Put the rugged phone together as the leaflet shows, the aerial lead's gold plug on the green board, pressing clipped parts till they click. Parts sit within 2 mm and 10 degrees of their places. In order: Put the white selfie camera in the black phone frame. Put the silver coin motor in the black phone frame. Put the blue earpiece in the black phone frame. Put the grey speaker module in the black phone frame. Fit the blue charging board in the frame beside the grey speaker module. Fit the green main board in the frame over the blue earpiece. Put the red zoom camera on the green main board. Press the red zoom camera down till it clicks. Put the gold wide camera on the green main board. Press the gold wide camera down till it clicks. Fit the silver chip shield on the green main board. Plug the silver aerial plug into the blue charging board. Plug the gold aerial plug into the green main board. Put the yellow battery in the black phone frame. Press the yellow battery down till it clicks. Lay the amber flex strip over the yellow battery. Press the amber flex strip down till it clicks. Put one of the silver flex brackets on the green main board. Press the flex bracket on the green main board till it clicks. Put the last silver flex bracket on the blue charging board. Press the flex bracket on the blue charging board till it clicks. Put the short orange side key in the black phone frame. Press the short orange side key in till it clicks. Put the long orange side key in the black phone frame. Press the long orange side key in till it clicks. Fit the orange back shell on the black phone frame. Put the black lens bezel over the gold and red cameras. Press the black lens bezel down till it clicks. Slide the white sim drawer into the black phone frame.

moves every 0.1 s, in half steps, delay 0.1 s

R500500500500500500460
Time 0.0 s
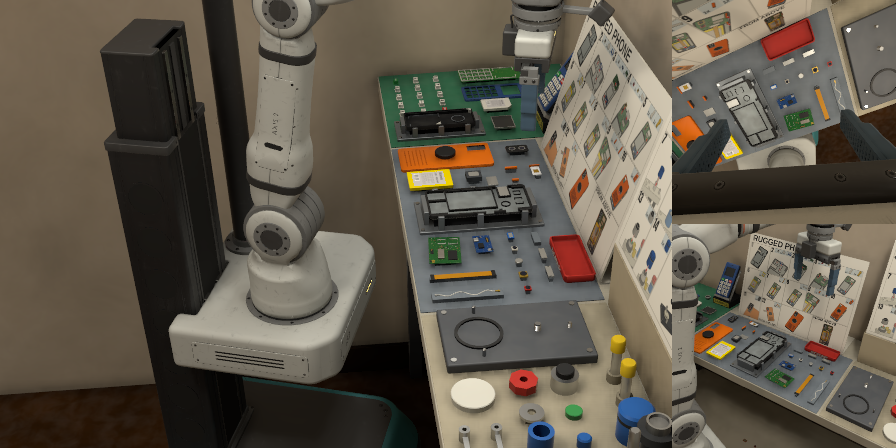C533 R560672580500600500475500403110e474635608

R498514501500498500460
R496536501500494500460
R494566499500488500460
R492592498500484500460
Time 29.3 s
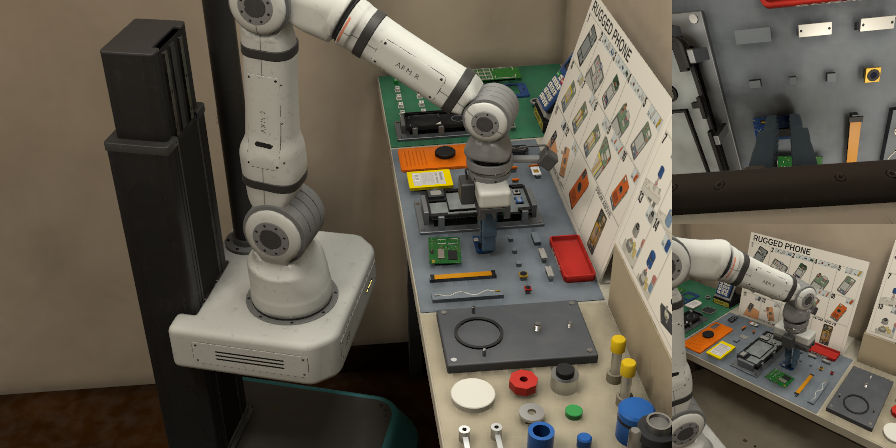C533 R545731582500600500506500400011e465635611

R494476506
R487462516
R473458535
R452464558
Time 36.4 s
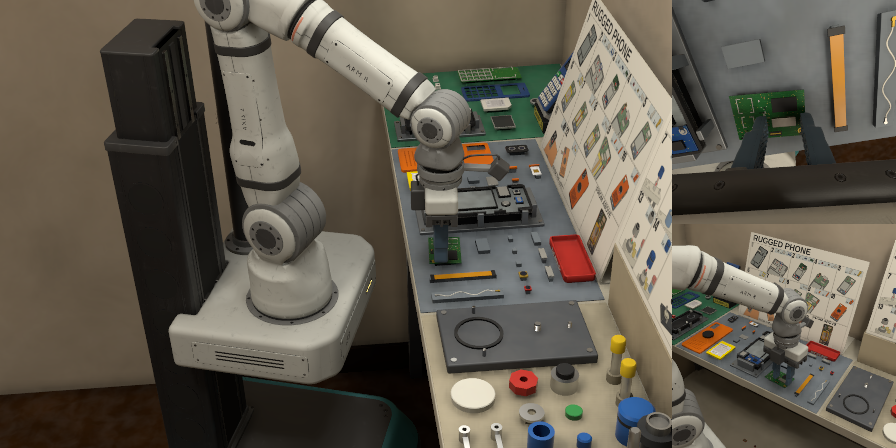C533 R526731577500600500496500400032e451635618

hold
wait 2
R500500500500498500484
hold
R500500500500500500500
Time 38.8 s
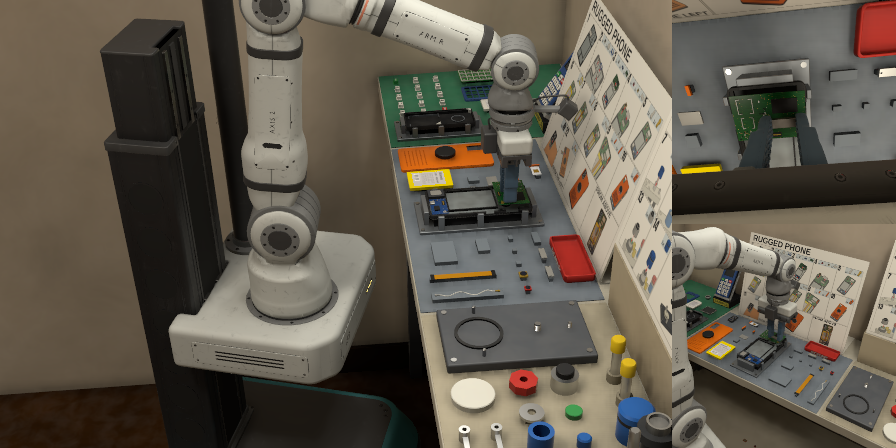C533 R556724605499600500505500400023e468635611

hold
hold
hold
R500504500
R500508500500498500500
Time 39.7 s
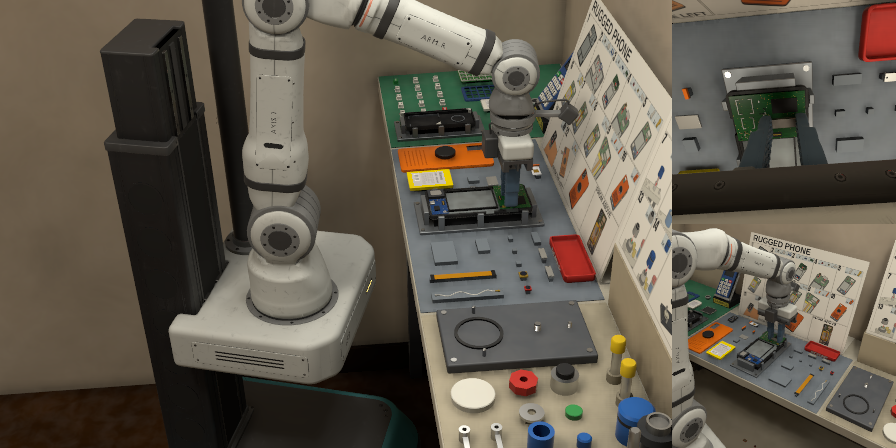C533 R556725605500600500506500400023e468635611

R500514500
R500518500
R500518500
R500518500
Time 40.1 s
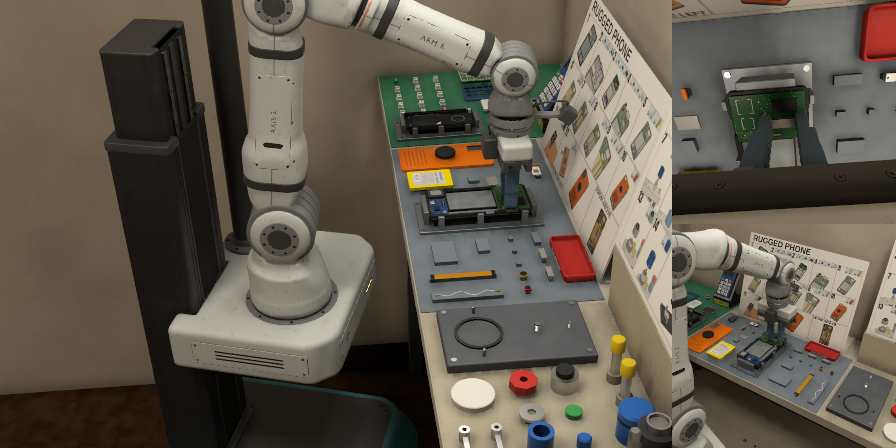C533 R556726605500600500506500400023e469635611

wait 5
R500512500
R500504500
R500500500
R500498500
hold
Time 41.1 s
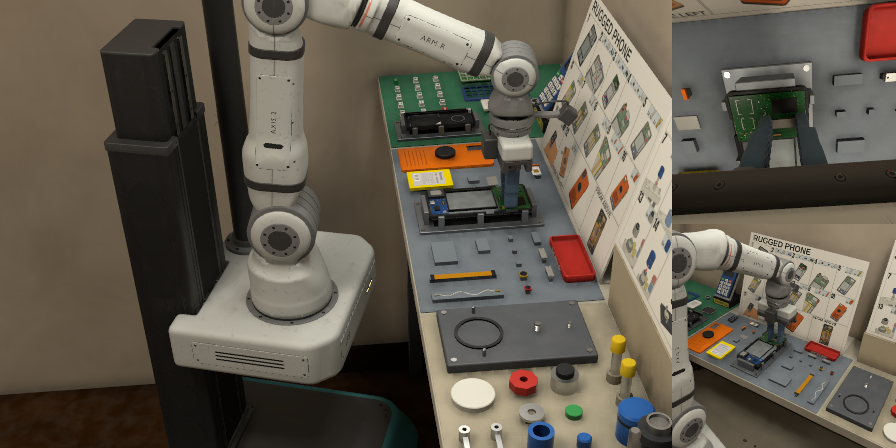C533 R556726605500600500506500400023e468635611

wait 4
R500498500500500500510
R500498500500500500504
hold
hold
R500494500
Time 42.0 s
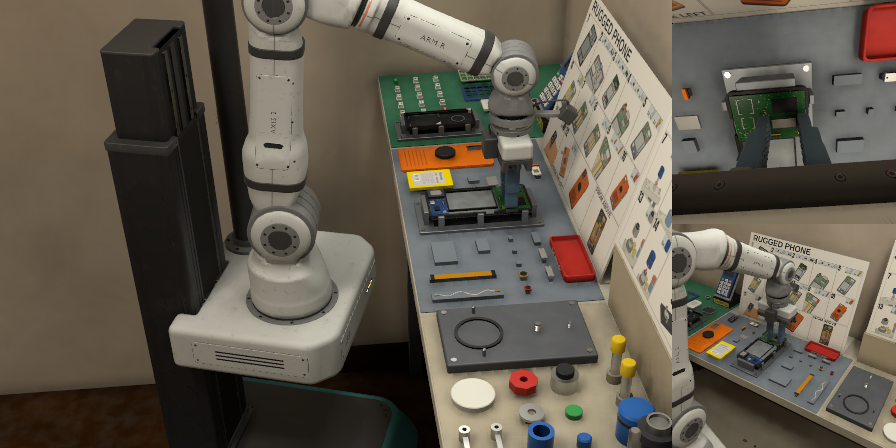C533 R556725605500600500506500400027e468635611

R500488500
R498482487
R500482464500502500500
R502488434
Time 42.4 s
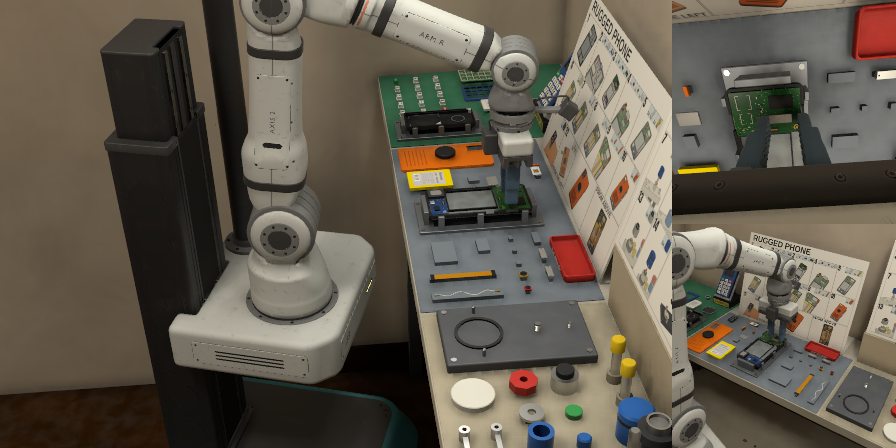C533 R556722602500600500506500400027e467635611

R501494411
R501498396500502500500
R501500392
R501504389498502501500
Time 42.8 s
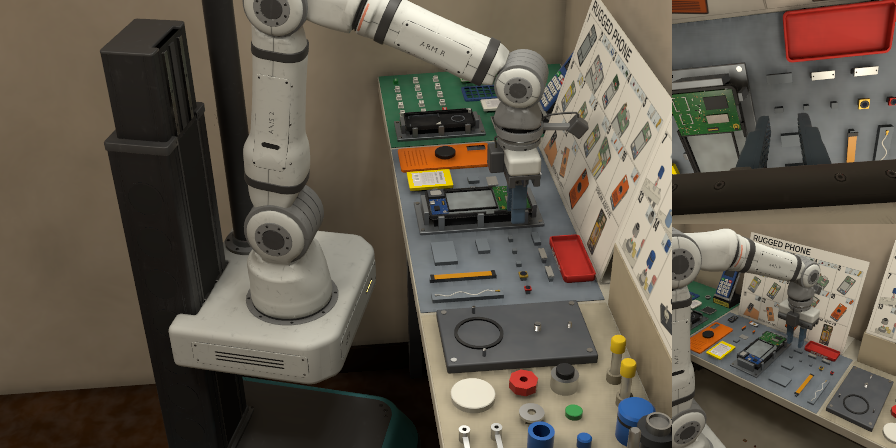C533 R556721581500600501505501400027e471635609

R501508389498502501500
R501514396498502501500
R502518408
R502520430497502499500
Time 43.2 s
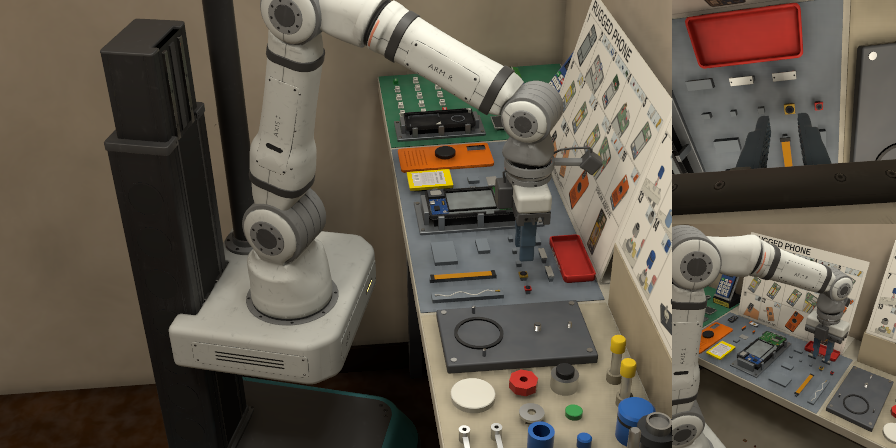C533 R556724559499600501503501400027e479637602

R501524458
R501520483
hold
R499502498
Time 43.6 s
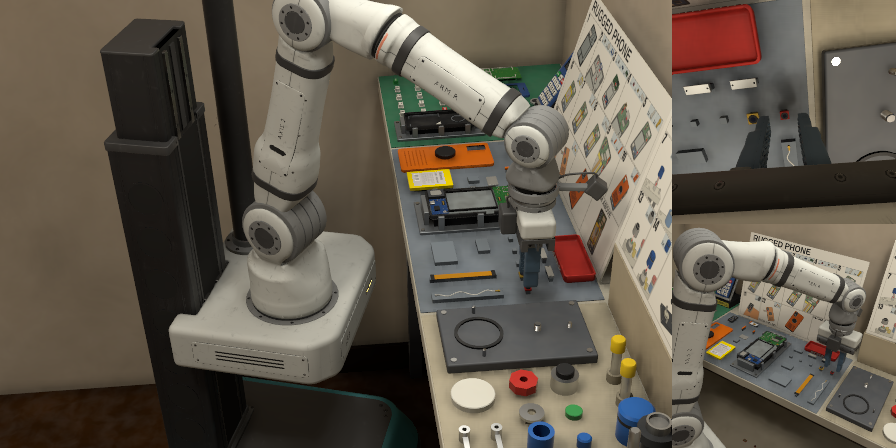C533 R557728553500600500503500400027e482637600

hold
R500500500
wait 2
R500510500500498500491
R500520500500494500500
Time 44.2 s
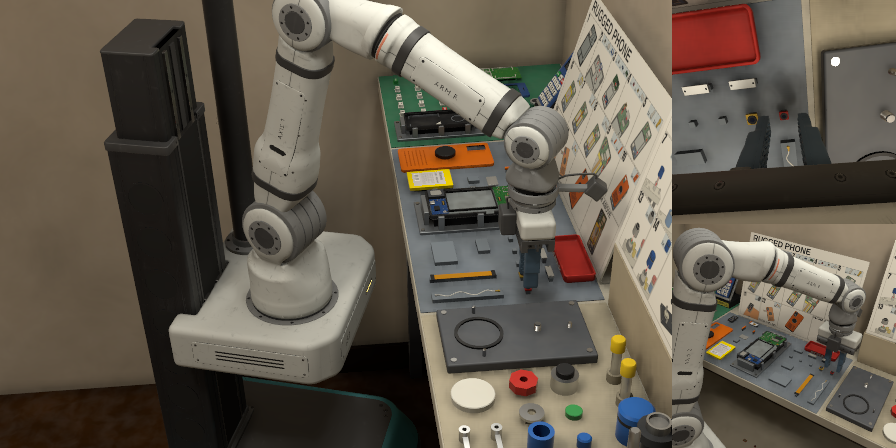C533 R557728553500600500503500400027e482637599

R500522500
R500516500
R500508500
hold
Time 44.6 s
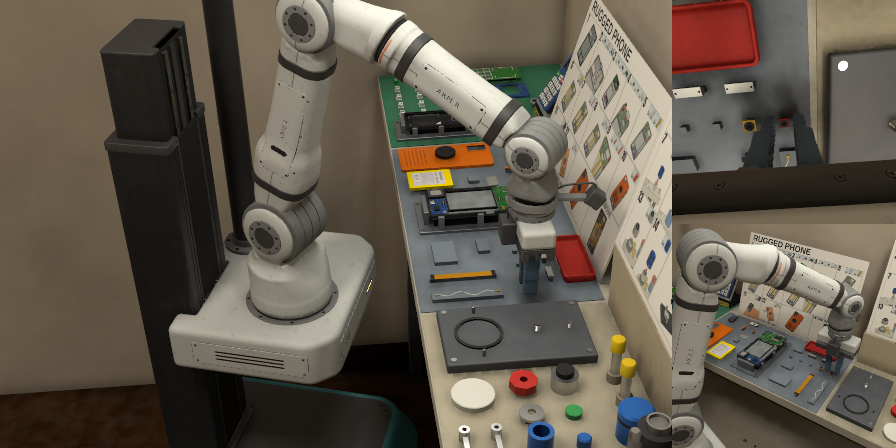C533 R557732553500600500505500400018e483638599

hold
hold
hold
R500500500500500500490
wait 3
R500500500500500500497
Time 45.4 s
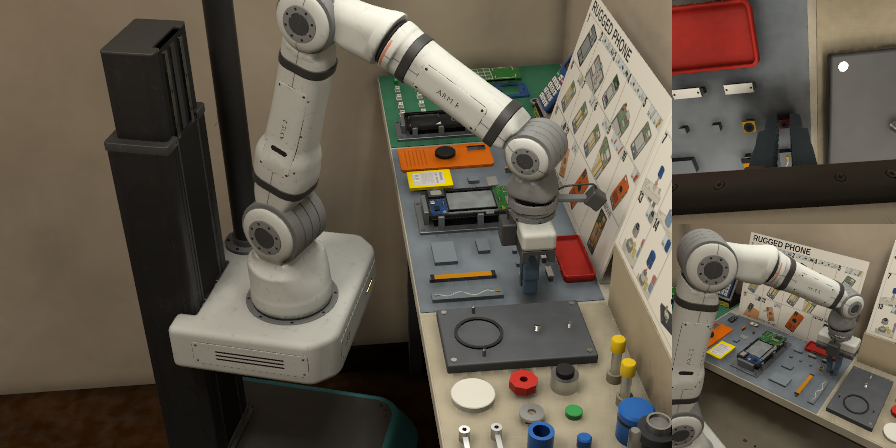C533 R557732553500600500505500400009e483638599

hold
R500494500
R500488500
R498478508
R499470524
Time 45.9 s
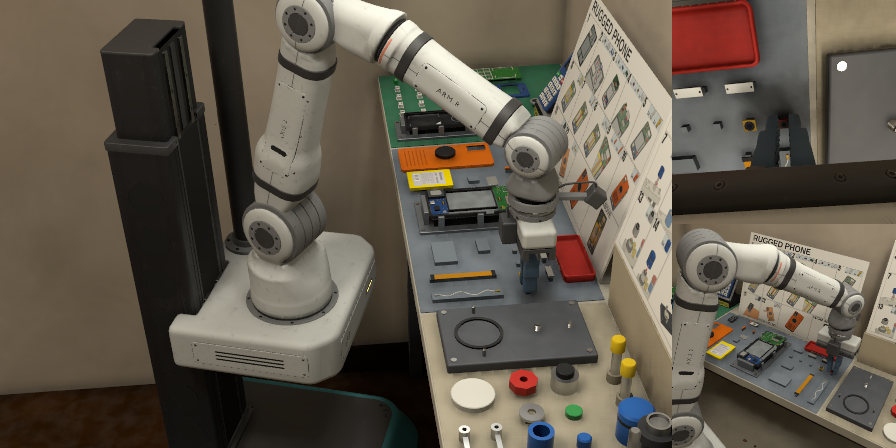C533 R557730553500600500505500400009e482637599

R500466550
R499470579
R498476599
R498482606
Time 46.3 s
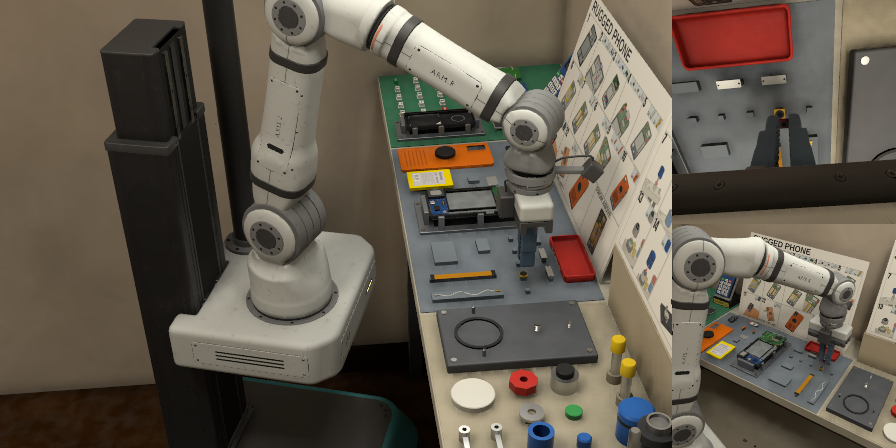C533 R557724566500600499505499400009e475636606

R498488606
R498492606
R499496608
R499498608
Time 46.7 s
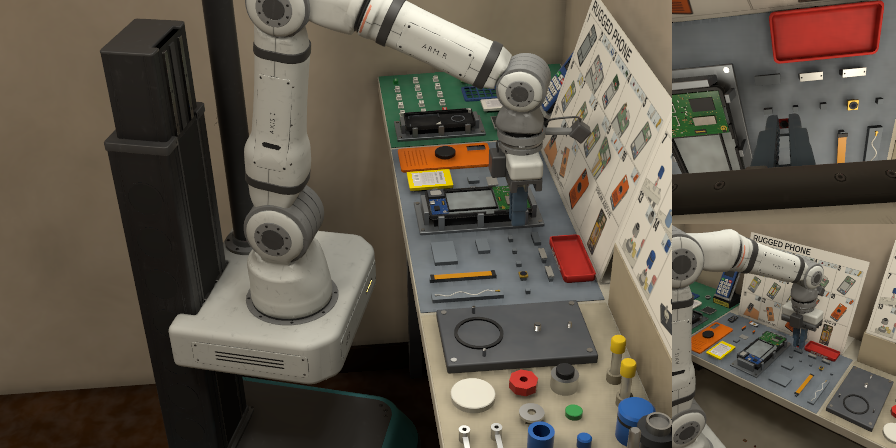C533 R556721589500600499505499400009e469635610

R499502601503498501500
R500504591
R501510571
R501514545
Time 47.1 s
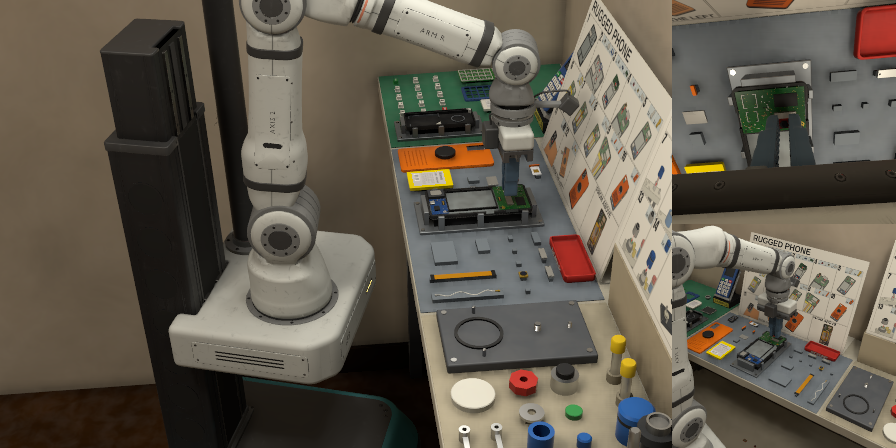C533 R556722610499600499506499400009e467635612

R500512522
hold
R499500503
hold
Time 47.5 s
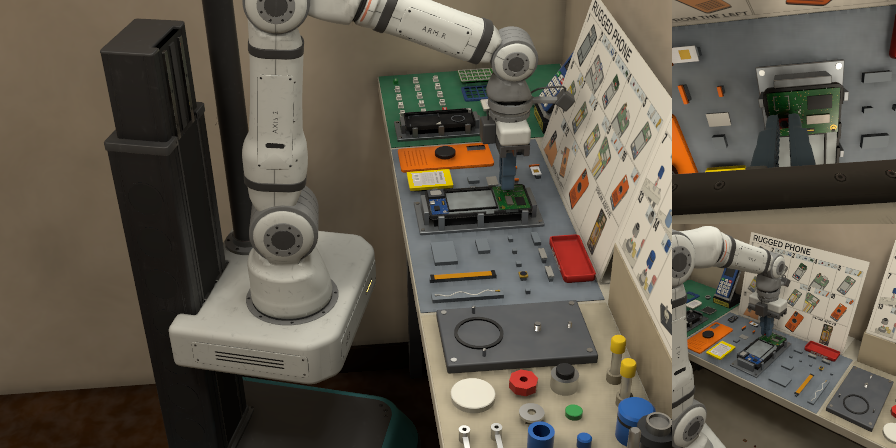C533 R556724614499600500506500400009e468635612

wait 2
R502504499
R502508499500502500500
R501510502
R500508500
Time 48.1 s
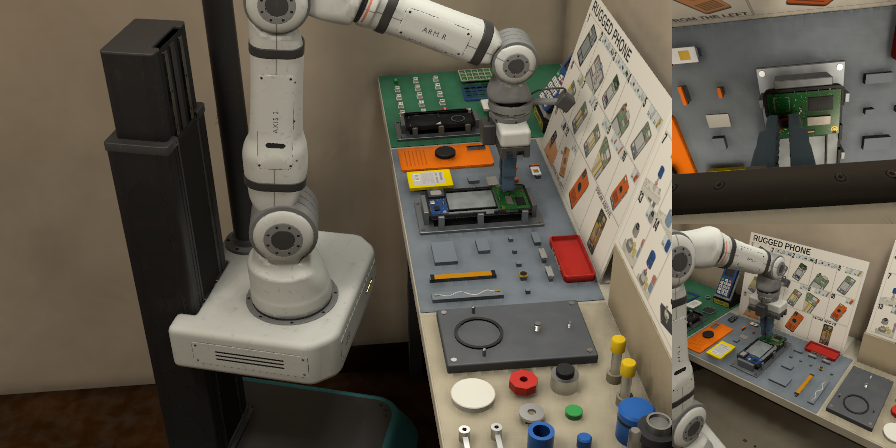C533 R556725614499600500505500400009e469635612

R500504500
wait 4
R500502500500500500504
hold
hold
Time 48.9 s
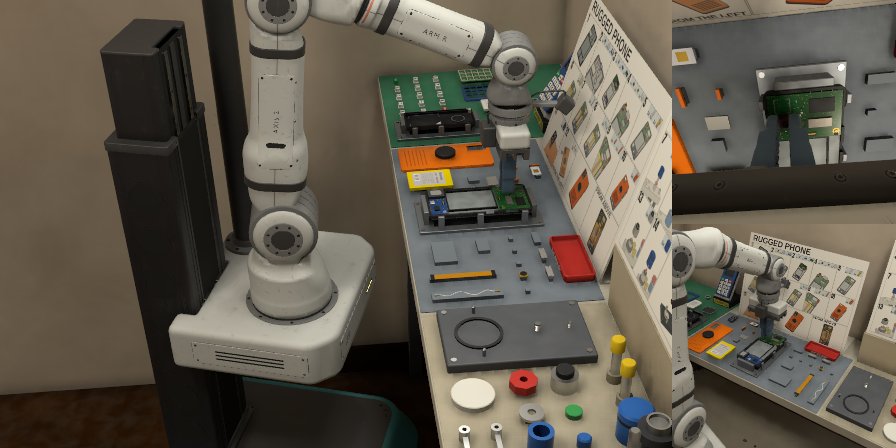C533 R556725614499600500505500400010e469635612

hold
R500494500
R500486500
R501484504
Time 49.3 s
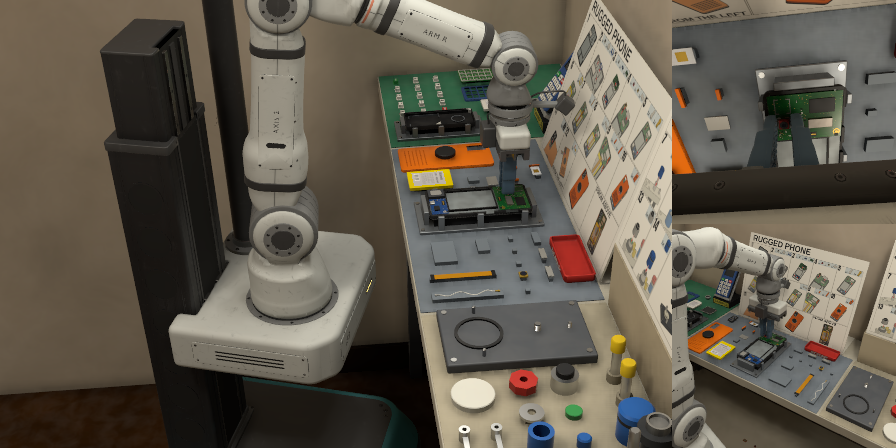C533 R556725614499600500505500400013e468635612

R500490512
R498498516
R499504513502500499500
R500508507
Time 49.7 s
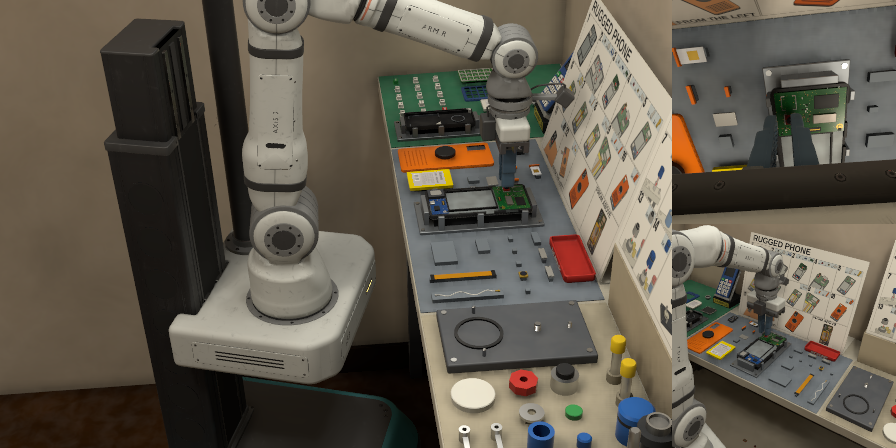C533 R556723617499600500505500400013e468635612

R499508503
R500508500
R500508500
R500510500
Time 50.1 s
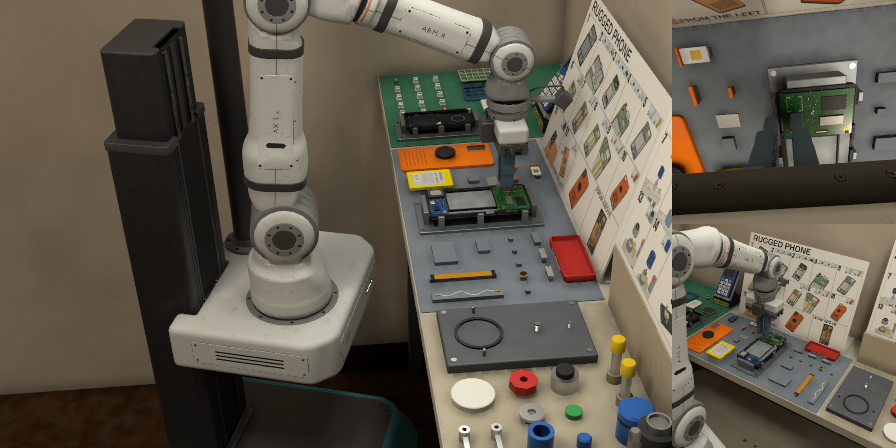C533 R556725617500600501505501400013e468635612

R500512500
R500512500
R500512500
hold
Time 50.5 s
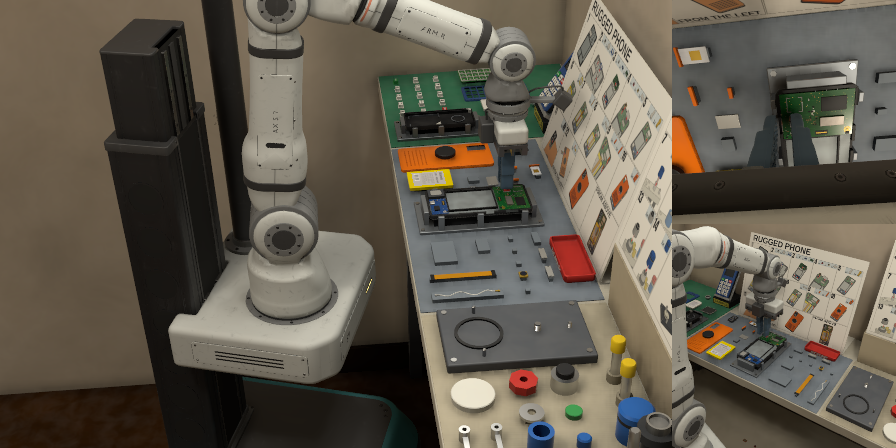C533 R556725617500600500505500400013e468635612

hold
hold
hold
hold
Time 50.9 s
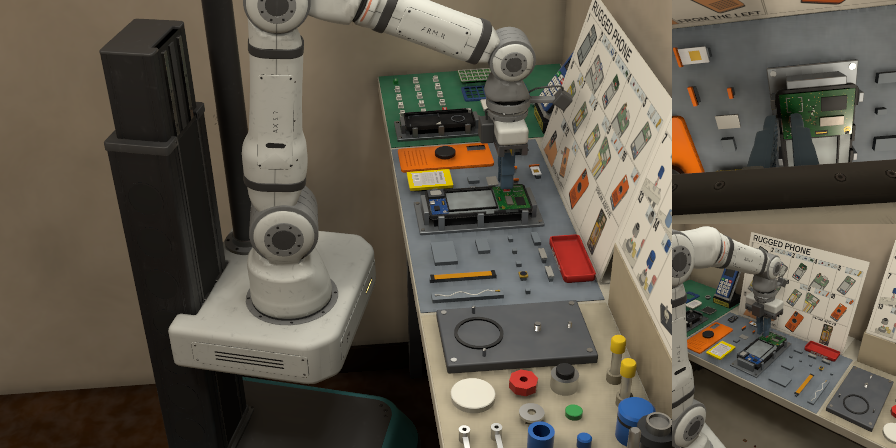C533 R556725617500600500505500400013e468635612

R499508498
R499502498
hold
R500502500498498501500
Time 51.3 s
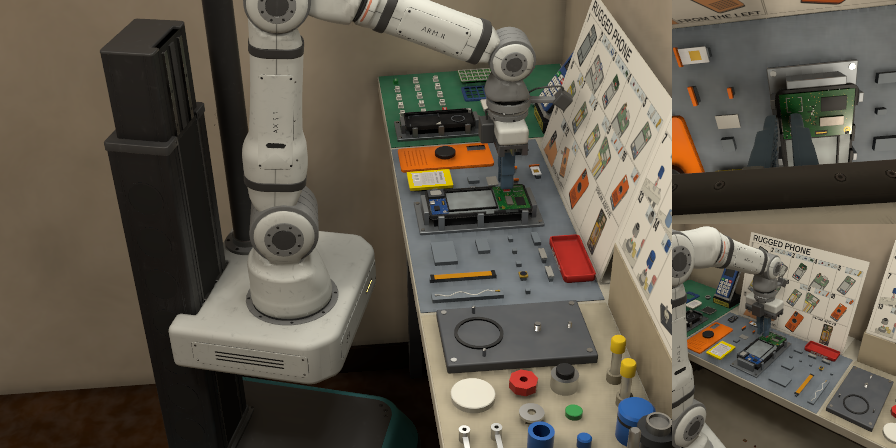C533 R556725617500600500505500400013e468635612

hold
R500502500500500500500
hold
hold
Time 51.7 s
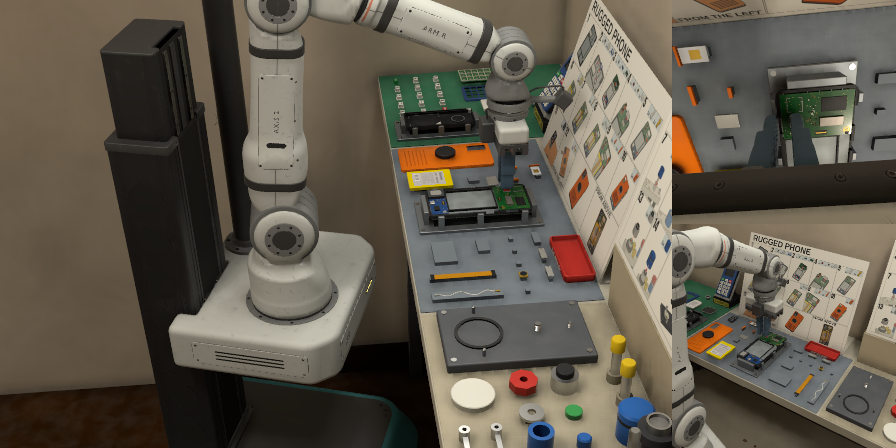C533 R556725617500600500506500400013e468635612

hold
hold
R499494498500500500507
R499486496
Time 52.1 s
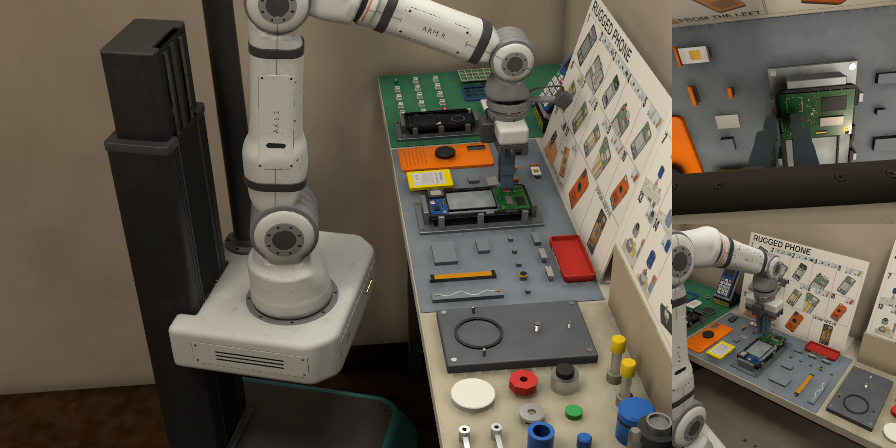C533 R556725617500600500506500400013e468635612

R499482472
R500484445
R502490415
R501494396
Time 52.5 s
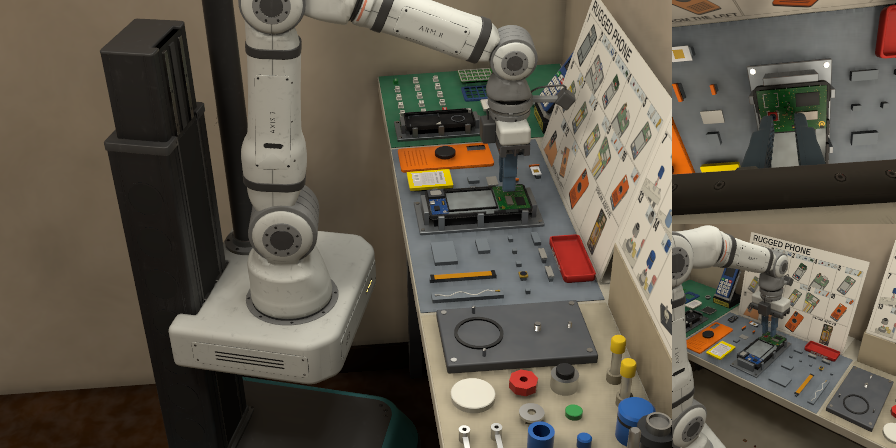C533 R556721606500600500506500400020e467635611

R500500387
R499502386
R501506385
R500510387
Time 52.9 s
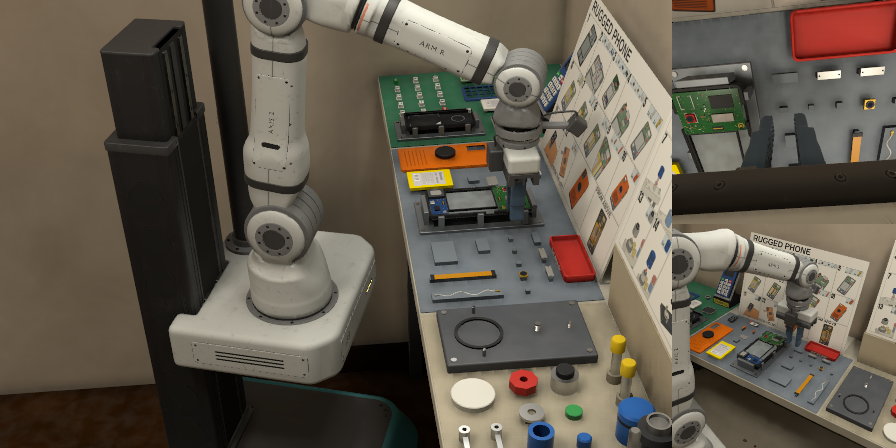C533 R556722582500600501506501400020e471635609

R501514396
R501520411
R501524440
R501524468
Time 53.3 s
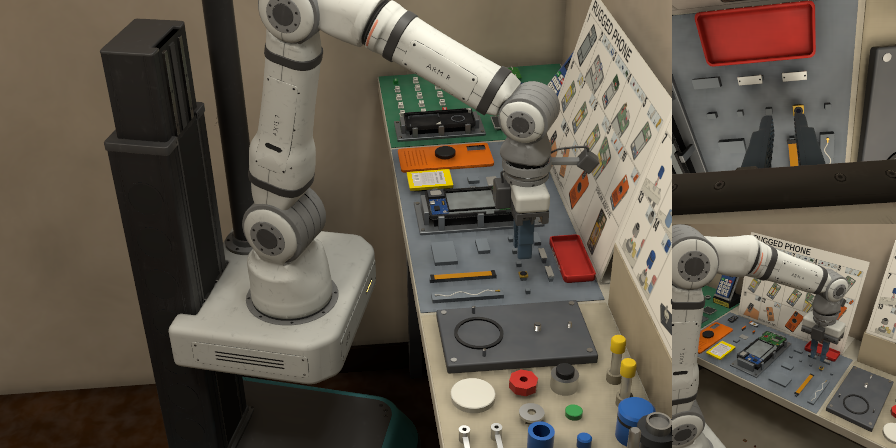C533 R556726564500600501506501400020e478636604

R500514488
hold
hold
hold
hold
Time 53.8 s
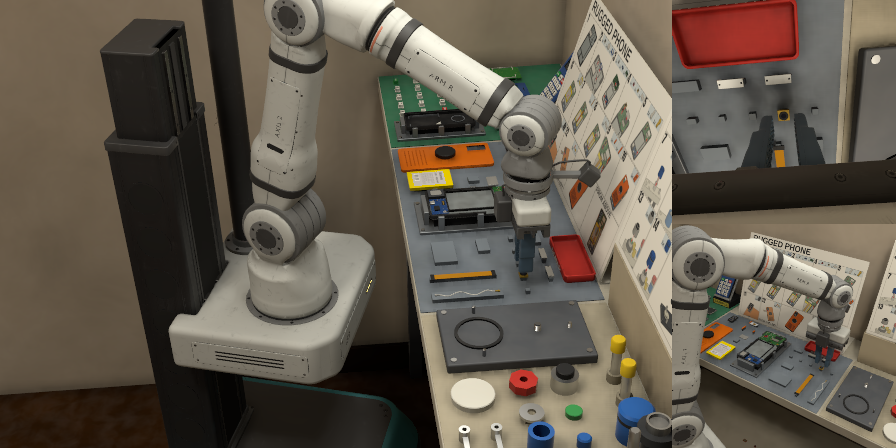C533 R556727562500600500506500400020e479636603

R500510500500498500500
R500520500
R500522500
R500516500
R500510500
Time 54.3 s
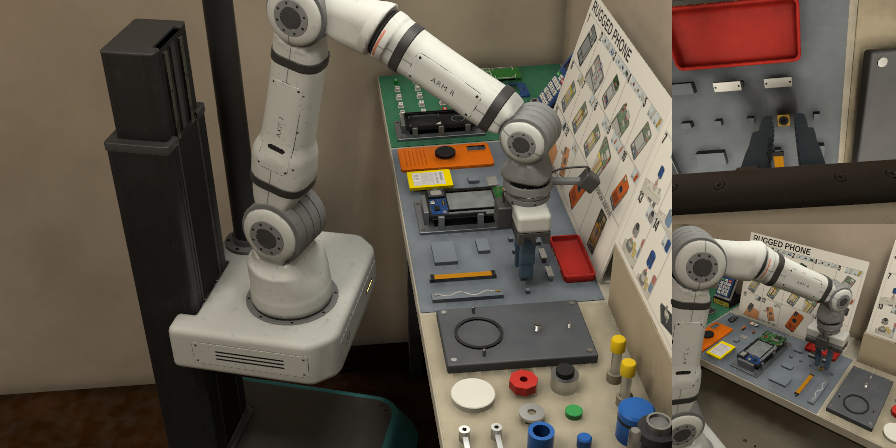C533 R556731562500600500507500400020e480637602

hold
hold
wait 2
R500498500500500500489
hold
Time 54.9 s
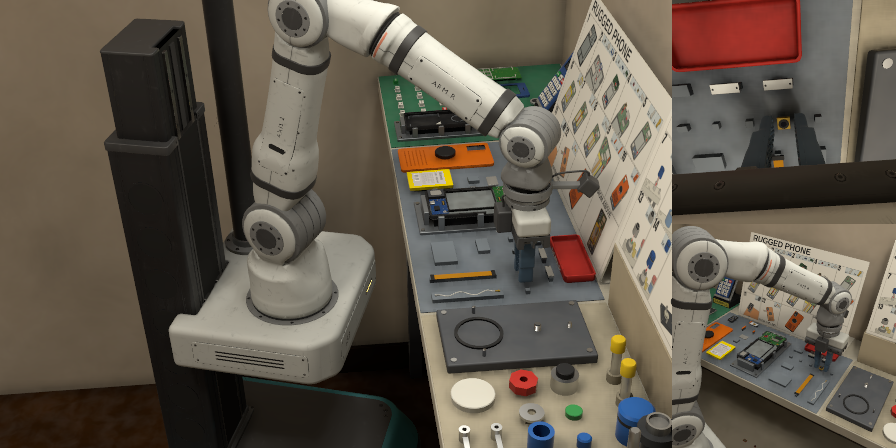C533 R556732562500600500507500400020e480637602

R500500500
hold
R500496500
R500488500500500500496
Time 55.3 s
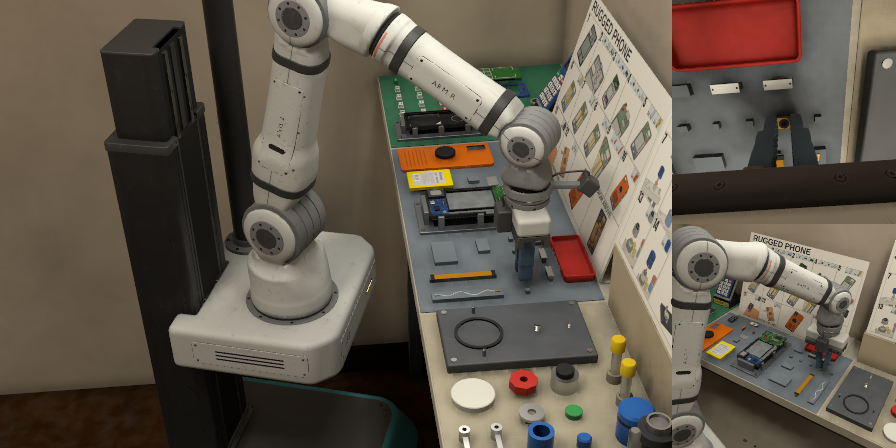C533 R556732562500600500507500400012e480637602

R500476512
R501466528
R505464554
R507468584
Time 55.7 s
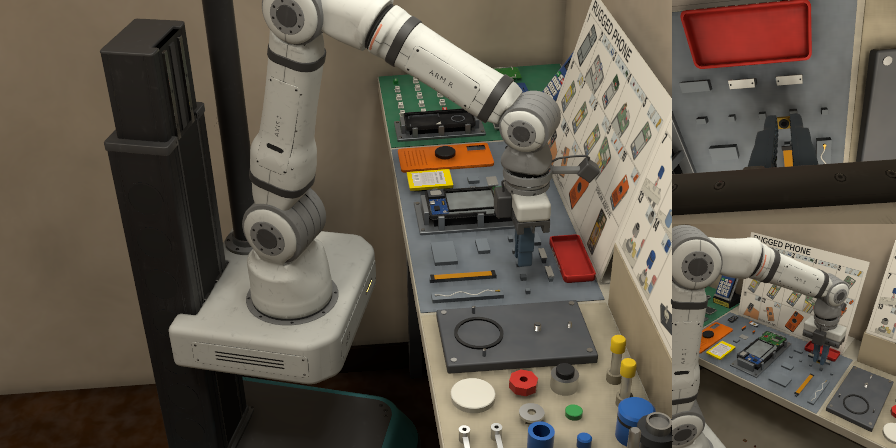C533 R557725568500600500507500400012e476636605

R509476604
R509484612
R509490612
R509496612
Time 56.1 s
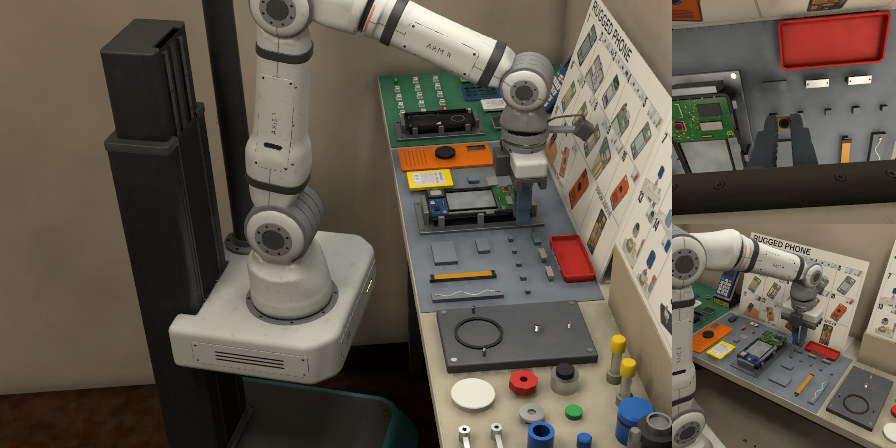C533 R559721591500600499507499400012e471635610

R510500606
R509504597503502501500
R507508577
R506512549
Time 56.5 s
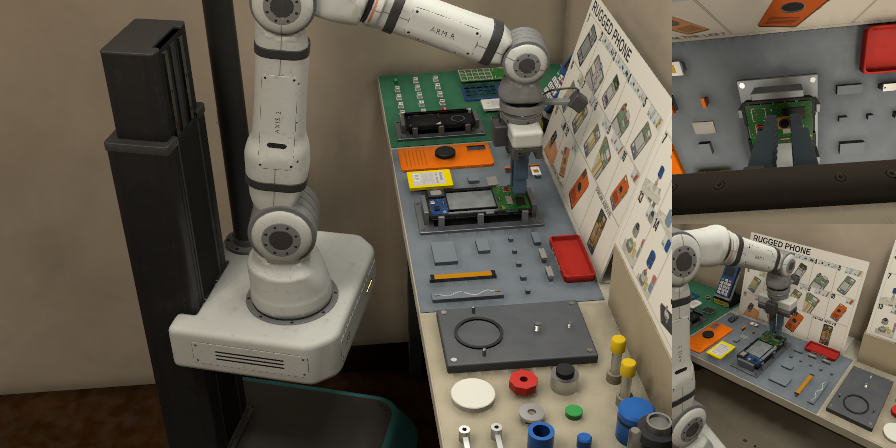C533 R560722611499600500506500400012e471635612

R504512524
hold
R498502501
hold
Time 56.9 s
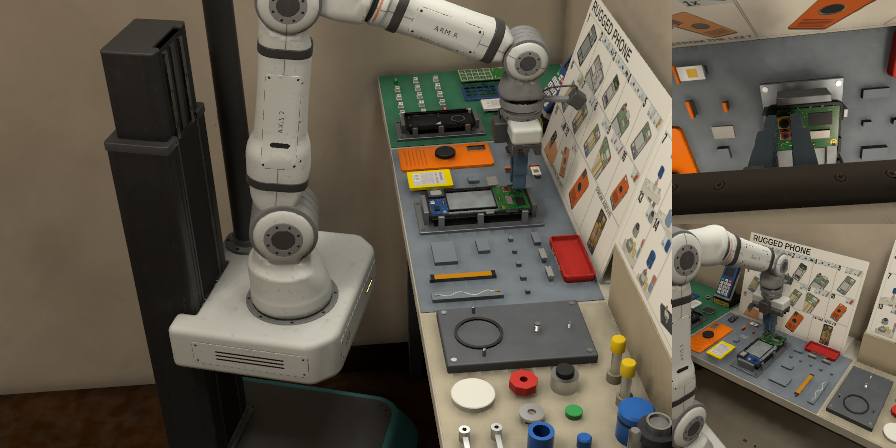C533 R561724614499600500506500400012e472635612

R500500500
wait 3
R500504500498500501500
R500510500
R500510500
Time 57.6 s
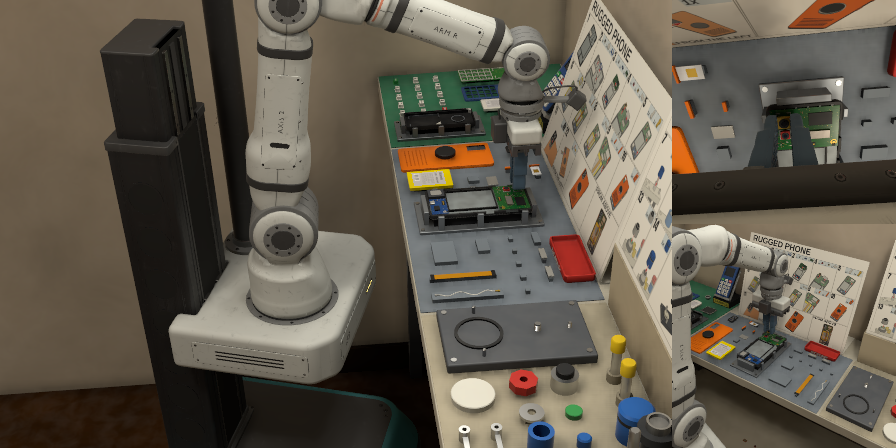C533 R561724614499600500506500400012e473635612

R500506500
hold
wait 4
R500502500501500502510
R500502500501500502504
